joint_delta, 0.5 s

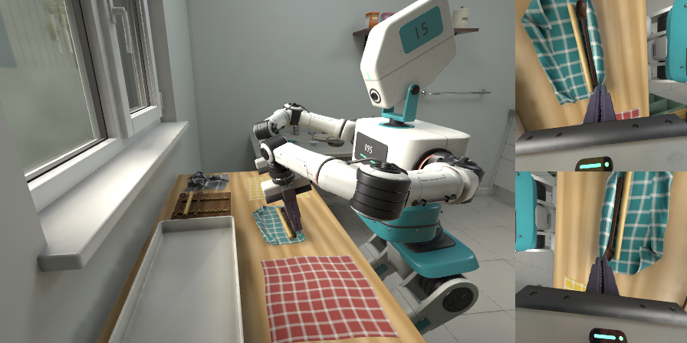R joints 105 31 -99 97 -60 90 -26, 392 -98 49, -28 9 -96, 96 2 -28, 2. L joints 101 32 -93 97 -64 93 -22, 391 98 49, -27 -9 -96, -96 -1 28, 2. Torso joints 211. Base. Camera 561 803 485, -7 -94 -34, -100 8 -1

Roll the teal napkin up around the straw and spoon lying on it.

R457432494326535574412501 L464435492327534567409501 B500500500
